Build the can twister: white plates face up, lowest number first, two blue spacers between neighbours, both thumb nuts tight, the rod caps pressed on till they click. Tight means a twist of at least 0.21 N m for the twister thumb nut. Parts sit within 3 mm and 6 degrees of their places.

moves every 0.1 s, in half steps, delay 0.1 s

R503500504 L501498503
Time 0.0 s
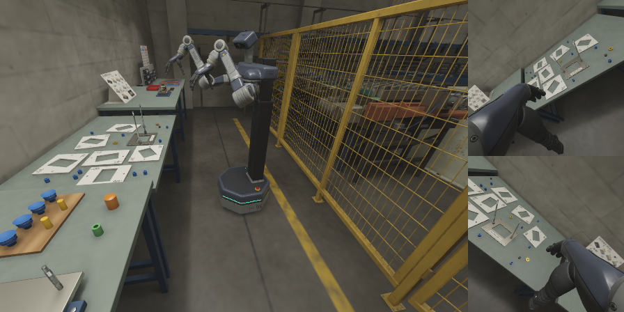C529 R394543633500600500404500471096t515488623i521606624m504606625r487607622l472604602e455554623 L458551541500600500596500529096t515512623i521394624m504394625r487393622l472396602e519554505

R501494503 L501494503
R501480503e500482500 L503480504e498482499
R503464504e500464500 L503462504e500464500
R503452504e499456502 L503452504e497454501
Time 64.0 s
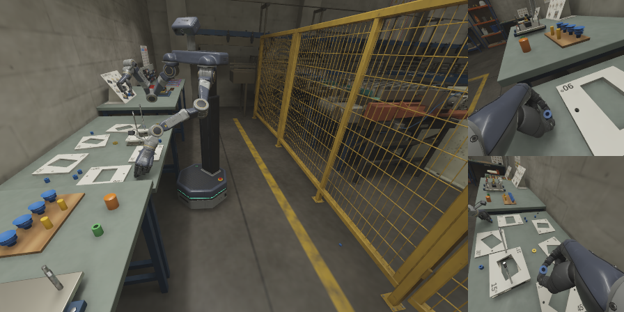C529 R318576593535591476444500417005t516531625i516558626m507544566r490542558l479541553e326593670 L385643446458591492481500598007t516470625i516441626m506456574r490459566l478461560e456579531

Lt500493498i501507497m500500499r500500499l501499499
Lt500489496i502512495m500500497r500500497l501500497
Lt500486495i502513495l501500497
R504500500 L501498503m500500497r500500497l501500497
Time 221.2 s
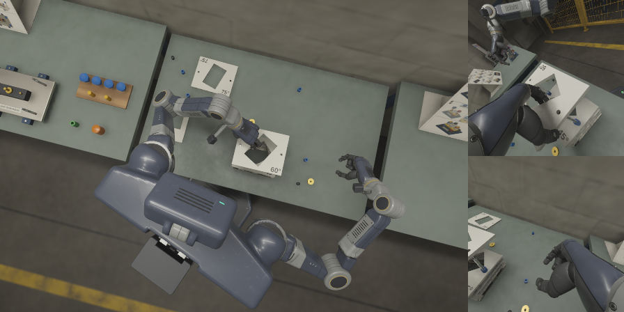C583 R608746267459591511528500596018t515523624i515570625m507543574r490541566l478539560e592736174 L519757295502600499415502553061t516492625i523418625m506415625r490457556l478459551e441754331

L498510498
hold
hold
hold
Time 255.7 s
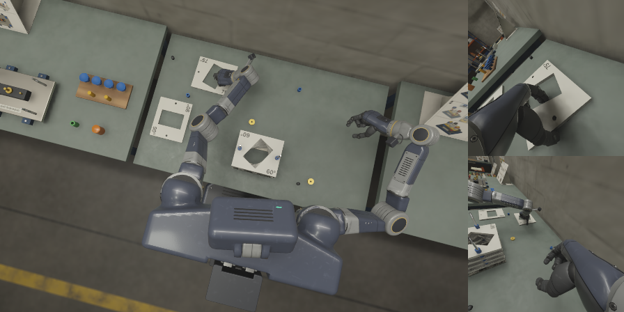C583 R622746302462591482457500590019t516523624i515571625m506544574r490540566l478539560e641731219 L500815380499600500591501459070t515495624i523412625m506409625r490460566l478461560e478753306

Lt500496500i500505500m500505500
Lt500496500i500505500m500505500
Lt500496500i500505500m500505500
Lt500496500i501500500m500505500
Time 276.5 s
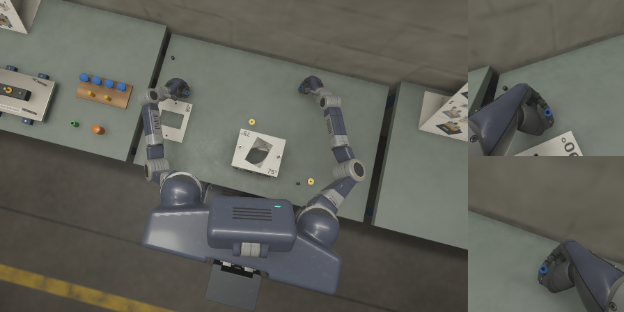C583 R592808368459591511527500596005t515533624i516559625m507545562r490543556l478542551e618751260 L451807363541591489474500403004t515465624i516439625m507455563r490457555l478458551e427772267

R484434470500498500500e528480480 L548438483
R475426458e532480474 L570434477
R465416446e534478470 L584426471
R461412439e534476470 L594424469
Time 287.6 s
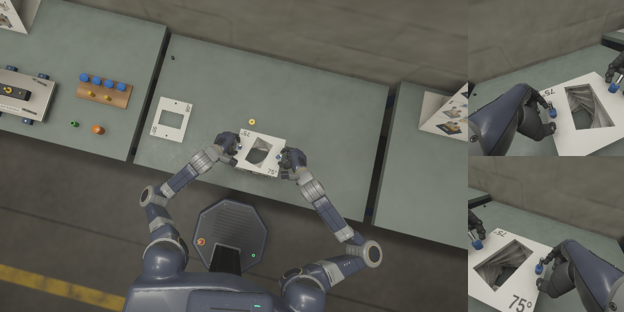C583 R559772278459590511526500596019t515523624i515570626m506543573r490540565l478541558e623742188 L510772291541591489474500403019t515477625i515429625m507457573r490460564l479461559e426769237

R560472481l500499501 L438472515e468486492
R562464481r500500501 L436464515r500499501e468482498
R556464485 L444464513e472482502
R542472487l501500501 L456472511e480486502
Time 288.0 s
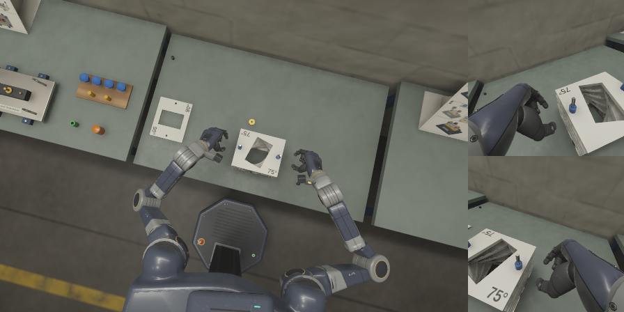C583 R572765275459590511526500596019t515523624i515570626m506544574r490540566l478540559e626738178 L496765295541591489474500403019t515477625i515429625m507457574r490460566l479461559e420766235

R526482492 L472482506500500500500e488490502
L488492502
Rl500499500
hold
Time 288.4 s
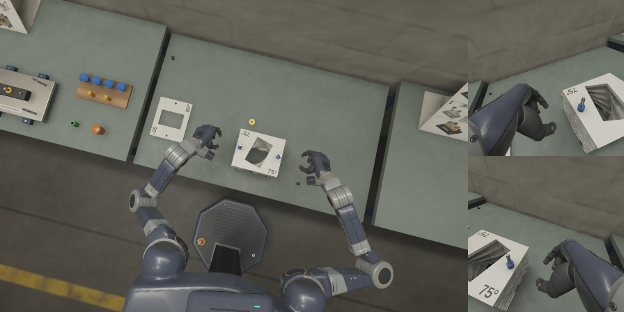C583 R577762274458590511526500596019t515523624i515570626m506544574r490540566l479539559e628736174 L492762296541591489474500403019t515477625i515429625m507457574r490460566l479461559e417764235

hold
Lt500501500i500498500m499500501
Lt500508501i501490502m499499512
Lt500520502i502478502m498488533
R500498498 Lt500529499i505474499m498458546
Lt500526497i506478497m500446537
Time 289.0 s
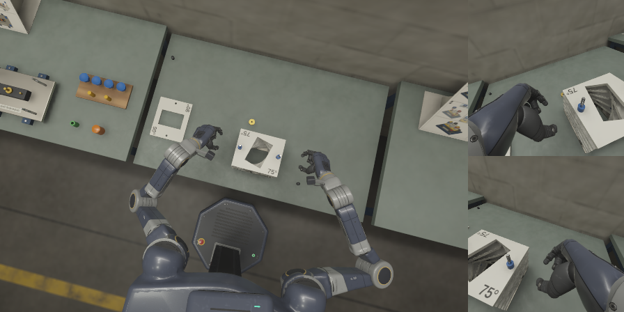C583 R577762274459590511526500596019t515523624i515570626m506544574r490540566l478539559e628736174 L492762296541591489474500403035t515486626i516417628m506456590r490460566l479461559e417764235

Li506487497m502453515
L498498498m502474501
Lm501489499
Li501497499
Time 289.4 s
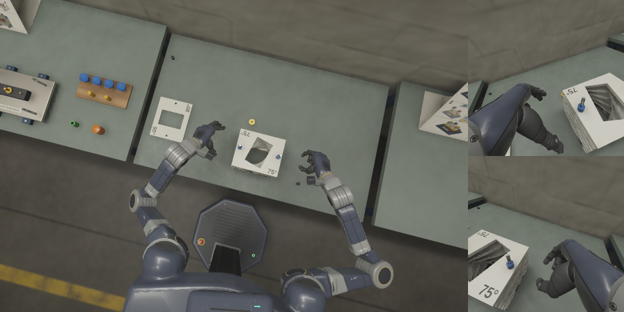C583 R577762274459590511526500596019t515523624i515570626m506544574r490540566l478539559e628736174 L492762296541591489474500403096t515512623i523397625m506397626r490460566l479461559e417764235

L490504500t500492501i500506500m500511500
L474512506502500504500t500491501i500510500
L454524513502500510500t500492501m500511500
L436532517504500512500t500494500
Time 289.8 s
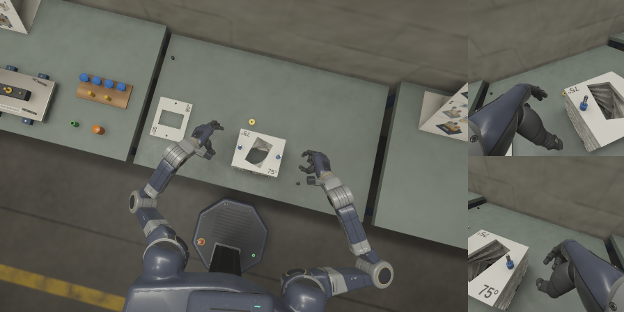C583 R577762274458590511526500596019t515523624i515570626m506544574r490540566l478539559e628736174 L489764297540591489474500403087t515505624i523404626m506403625r490460566l479461559e416765234

L420540521504500514500t500495501
L408548525504500518500t500485501i500505501m500506500r500500498l500500498e478502466
L402552527504500520500t500499500i501500500m501500500r500501500l500500501e476500466
L400552527506500520500i500499500m500499500r500500501l500500501e480502468
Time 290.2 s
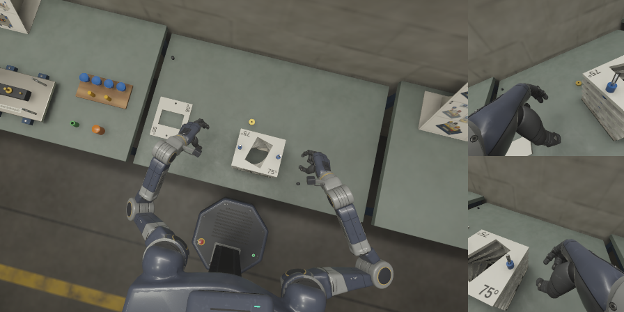C583 R577762274458590511526500596019t515523624i515570626m506544574r490540566l478539559e628736174 L472773302529595492474500403073t515496625i523409626m506409625r490460566l479461559e412766227

L398552527506500520500r500500501e486502470
L398552527506500520500e488500476
L400552527506500520500e488498480
L402552527506500518500e490498486
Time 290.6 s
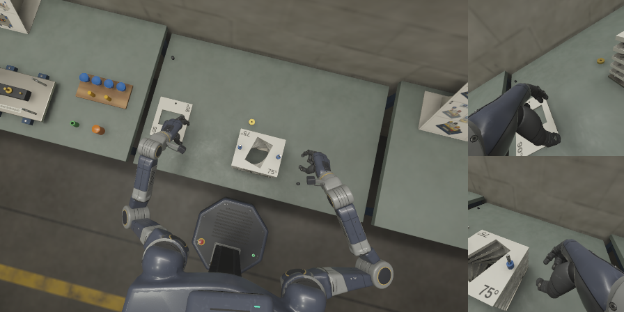C583 R577762274459590511526500596019t515523624i515570626m506544574r490540566l478539559e628736174 L452783308517598495474500404076t515498625i523408626m506408625r490460566l479461560e408766220

L412550525506498518500e492498490
L428548519504498516500
L452544513502500510500
L480538504502500504500
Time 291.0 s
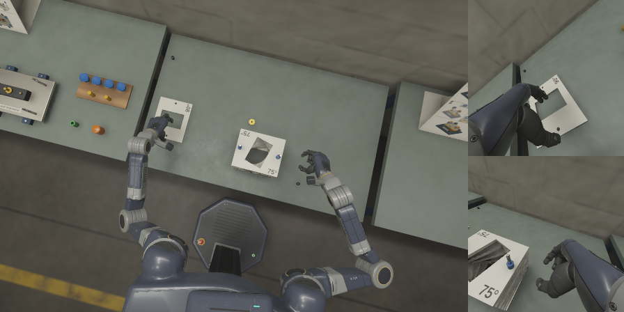C583 R577762274459590511526500596019t515523624i515570626m506544574r490540566l478539559e628736174 L429796315502600499474500403076t515499625i523408626m506408625r490460566l479461560e406766217

L496526500
L500514498
hold
hold
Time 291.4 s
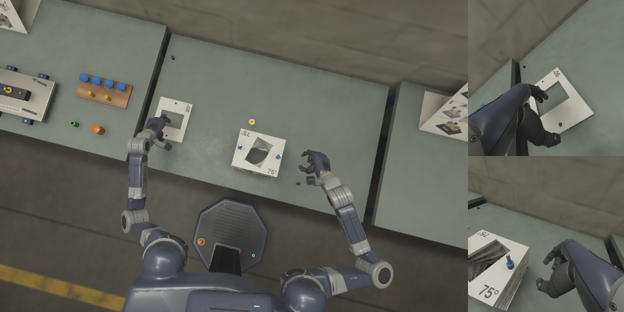C583 R577762274459590511526500596019t515523624i515570626m506544574r490540566l478539559e628736174 L427803316500600500474500403076t515499625i523408626m506408625r490460566l479461560e408768216

hold
L500514498
L500532498
L500540498
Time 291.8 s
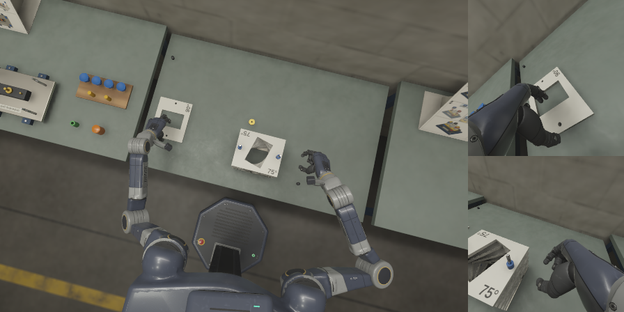C583 R577762274459590511526500596019t515523624i515570626m506544574r490540566l478539559e628736174 L427803316500600500474500403076t515499625i523408626m506408625r490460566l479461560e408768216

L500540498
L500534498
L500526496
L500516498
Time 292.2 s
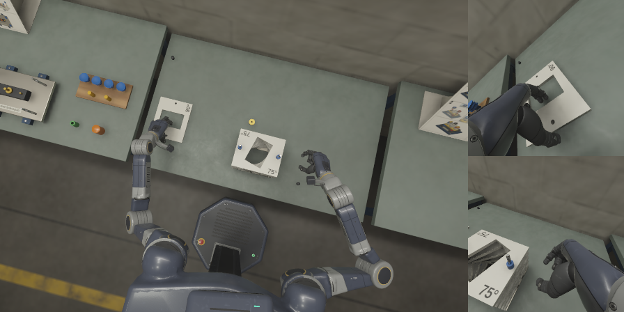C583 R577762274459590511526500596019t515523624i515570626m506544574r490540566l478539559e628736174 L426813316500600500474500403076t515499625i523408626m506408625r490460566l479461560e411771214

hold
L500502498m500499500
hold
hold
Lt500496500i500503500m500505500
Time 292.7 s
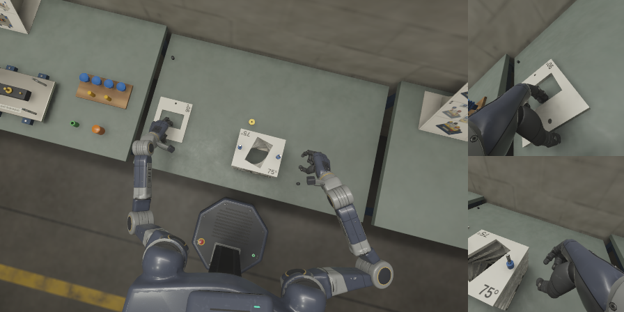C583 R577762273459590511526500596019t515523624i515570626m506544574r490540566l478539559e628736174 L426815316500600501474501403076t515499625i523408626m506409625r490460566l479461560e412772214

hold
Lt500496500i500503500m500505500
Lt500496500i500504500m500505501
Lt500495500m500505501
Li500504500m500505500
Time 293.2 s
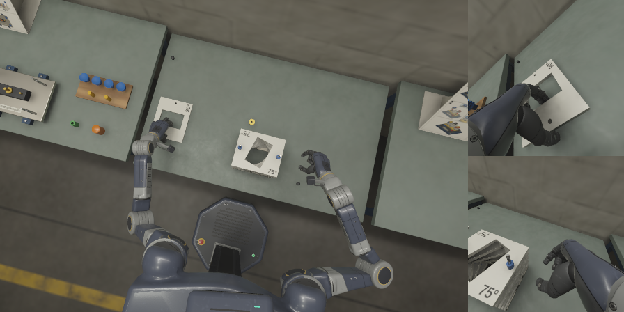C583 R577762274459590511526500596019t515523624i515570626m506544574r490540566l478539559e628736174 L426815316500600501474501403069t515496624i523411626m506413625r490460566l479461560e412772214

Lt500496500i500504500m500505500
Lt500496500i500504500m500505500
Lt500495500i500504500m500501500
Lt500495500i500501500m500503500
Lt501483498i500507499m500508498r500500498l500500498
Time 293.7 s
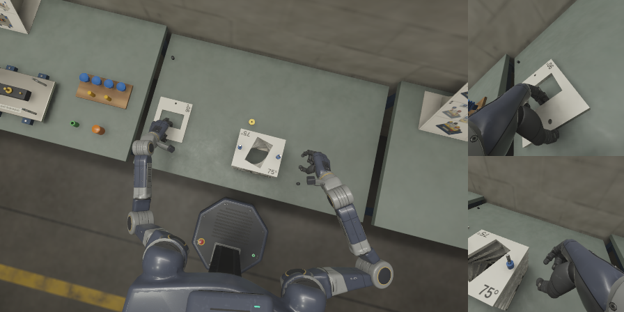C583 R577762274459590511526500596019t515523624i515570626m506544574r490540566l478539559e628736174 L427815316500600501474501403060t515491624i523417626m506417625r490460566l479461560e412772214

Lt502471496i499513499m500514497r500500497l501500497
L500492498t502468494i499515498m500516496r500500497
L500474498t502467493i499517497m499518496r500500497l501499497e488488506
L502452498r500500497
L504440496i499517498r500500497l500500498
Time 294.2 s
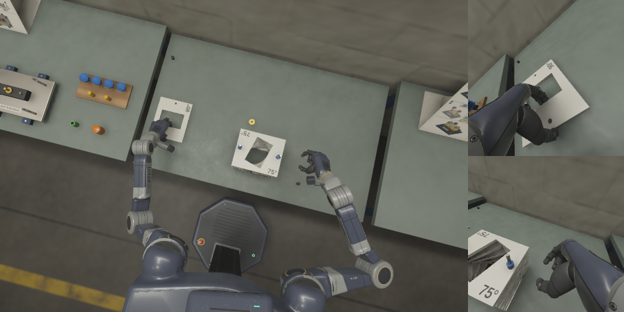C583 R577762274459590511526500596019t515523624i515570626m506544574r490540566l478539559e628736174 L427814316500600500474500403056t515489624i523418625m506418625r490460563l479461557e411771214

L516432490502508500500r500500497l500500498
L528424484502520500500
L540418475500528500500r500499497l500499498
L550412471500532500500e474470518
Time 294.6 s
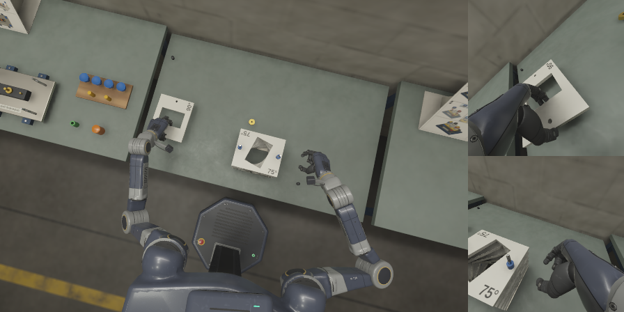C583 R577762274459590511526500596019t515523624i515570626m506544574r490540566l478539559e628736174 L430799314500600500467500406056t515489624i524418625m506418625r490460559l479460554e407767216

L556408469502534498500e474464522
L558406469502534498500r499499499l500499499e478462528
L558406469502534498500e482460534
L558406469500534498500e485458540
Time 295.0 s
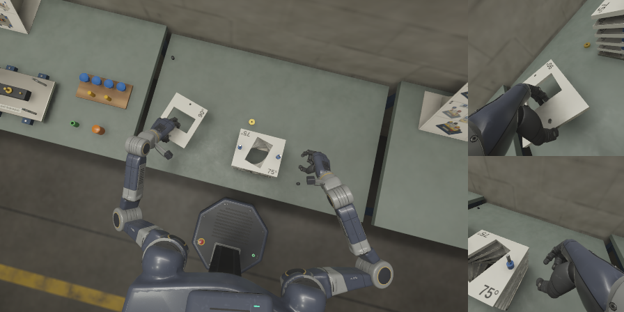C583 R577762274459590511526500596019t515523624i515570626m506544574r490540566l478539559e628736174 L440782308500600500448500415056t515489624i524418625m506418625r490459557l479459552e402760220

L558406469500534498500r500498499e489456544
L560410467500534498500e493454548
L566416463502536498500e499456548
L573426459502536498500e507460548
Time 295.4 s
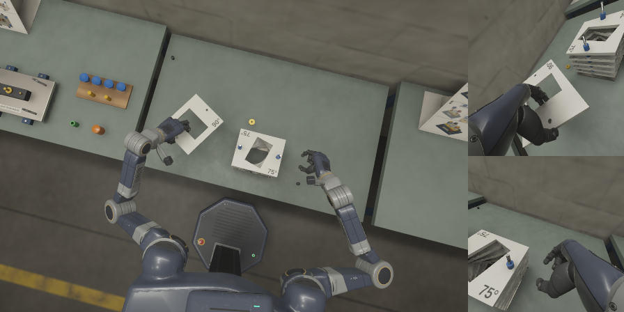C583 R577762274459590511526500596019t515523624i515570626m506544574r490540566l478539559e628736174 L454760301500600500425500434056t515489624i524418625m506418625r490457556l478458551e399750230

L581438457500536498500e517466550
L587452453500538498500e525474550
L593468449500538498500e531482548
L595482449500536498500e535490546
